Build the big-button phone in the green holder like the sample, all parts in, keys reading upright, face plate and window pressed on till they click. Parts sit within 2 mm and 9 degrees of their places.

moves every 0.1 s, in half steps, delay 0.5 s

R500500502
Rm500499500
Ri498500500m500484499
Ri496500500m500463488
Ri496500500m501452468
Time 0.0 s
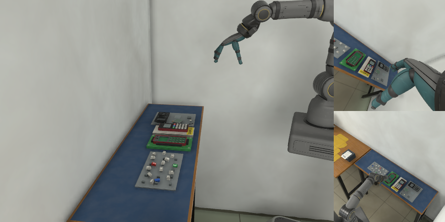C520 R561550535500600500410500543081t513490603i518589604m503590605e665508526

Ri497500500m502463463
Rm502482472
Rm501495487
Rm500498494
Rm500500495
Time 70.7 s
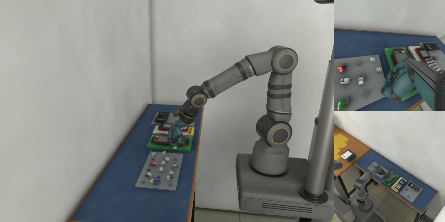C520 R507623494497591458443533575003t515526591i515549592m505536558e598541495

R509498531496376520500
R513498531489378529500
R515498534483382534500
R515500534474388536500
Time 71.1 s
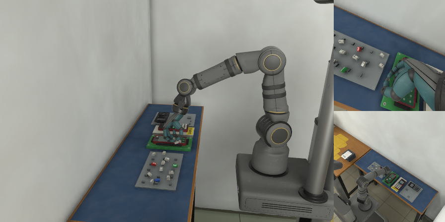C520 R509622499532586460413543522003t515526591i515549592m505536558e590542497

R515500536466392535500
R513502533459398530500
R511504531455408526500
R508510525460426516500
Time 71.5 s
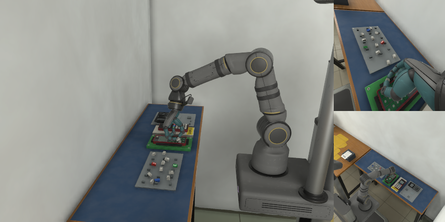C520 R511621505542590485416532457003t515526591i515549592m505536558e581544498

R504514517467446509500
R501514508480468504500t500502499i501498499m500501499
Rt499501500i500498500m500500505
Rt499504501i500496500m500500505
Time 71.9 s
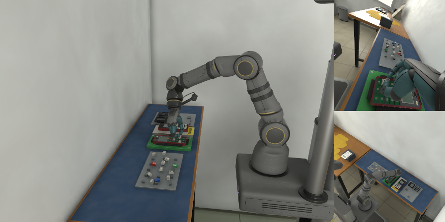C520 R513621511531595490454506411003t515526591i515549592m505536558e573548503

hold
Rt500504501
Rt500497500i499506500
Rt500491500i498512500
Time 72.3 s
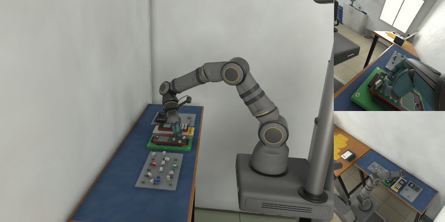C520 R514623514529594482483487402000t515530590i516546591m505537557e563554509

Rt500490501i499512500
Rt500493500i499508500
hold
hold
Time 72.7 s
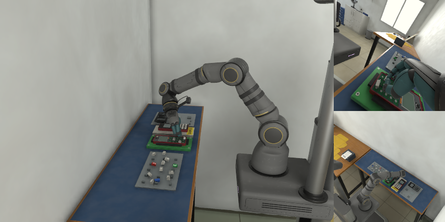C520 R514624513529594482484486402000t514533591i516543592m505536562e563555510

hold
hold
hold
hold
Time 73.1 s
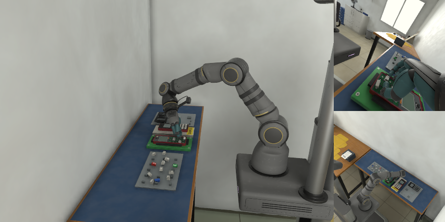C520 R514624513529594482484486402010t514523591i515556592m505536563e563555510

hold
R493482491502502502500
R486462477506506505500
R469442451511514509500
R455436427517522514500
R437444401524530517500
R425458382528536517500
R417478367530538517500
R413490363530538517500
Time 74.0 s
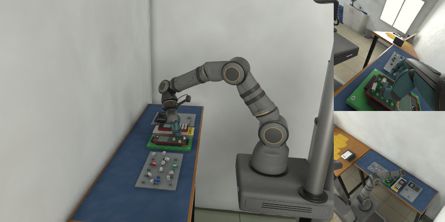C520 R512620511528595483482488402011t514523591i514556592m505536563e564554509

R416502371531536515500
R425508386529532513500
R442516412523524510500
R460520440515518508500
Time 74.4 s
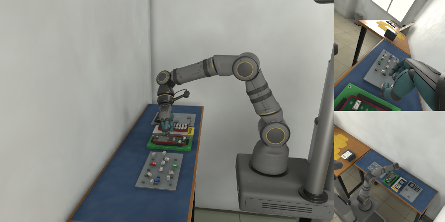C520 R503612498519598492469498405011t514523591i514556592m505536563e571549502

R477518468
hold
hold
hold
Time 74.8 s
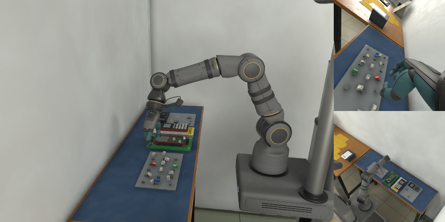C520 R488612475510599508448512415011t514523591i514556592m505536563e571548494

hold
hold
hold
hold
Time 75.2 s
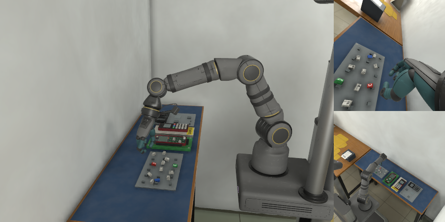C520 R484614469508599512443515419011t514523591i514556592m505536563e569549491

hold
Re499500514
Re497500526
Re496500536
Re496502538
Re496504540
Re496506542
Re494506542
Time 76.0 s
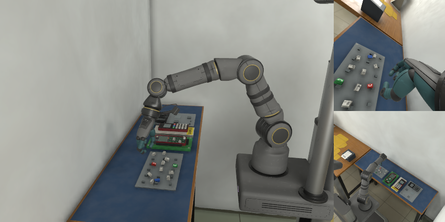C520 R484615469508599512443515419011t514523591i514556592m505536563e569549491

R500500502500500500500e494508544
Re491512545
Re491516547
R500498500e489518551
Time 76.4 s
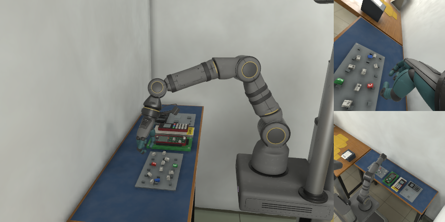C520 R484615469508599512443515419011t514523591i514556592m505536563e568549497

R500498500500500500500e487522553
R504492504500498502500e491520549
R509482513502496504500e507508535
R521470530503488508500
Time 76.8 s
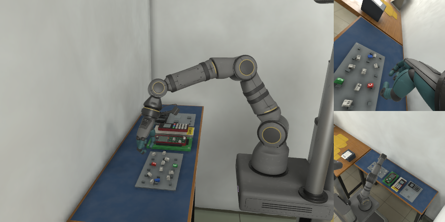C520 R484615469508599513443515419011t514523591i514556592m505536563e567551504

R539468554504478517500
R555476578506468525500
R571486597507460533500
R579496610506454537500e621488558
